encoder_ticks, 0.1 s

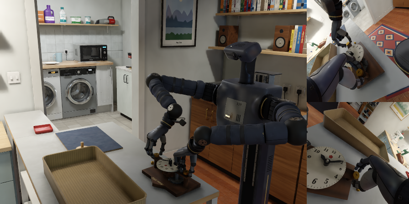R joints 104 35 -112 118 55 -74 98, 520 -107 91, 0 1 -100, 99 -11 0, 31, tips 15 24 124, 24 70 125, 6 70 126, -10 40 66, -22 39 60. L joints 96 43 -104 97 120 -53 -48, 509 101 91, 0 1 -100, 0 100 1, 31, tips 15 -24 125, 24 -69 125, 7 -69 125, -9 -40 66, -22 -39 59. Torso joints 632. Base. Camera 1219 914 666, -54 -81 -25, -83 55 1
3232,2448,775,3391,2679,1207,3165,31,15,24,124,24,70,125,6,70,126,-10,40,66,-22,39,60,3142,2538,868,3149,3416,1449,1497,31,15,-24,125,24,-69,125,7,-69,125,-9,-40,66,-22,-39,59,632,0,0,2048

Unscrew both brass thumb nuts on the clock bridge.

3201,2351,804,3323,2749,1014,3420,31,15,23,125,24,71,126,6,70,126,-10,40,66,-21,39,60,3085,2455,935,3006,3498,1233,1174,30,15,-24,125,24,-69,125,7,-69,125,-9,-40,65,-21,-39,59,637,0,0,2048
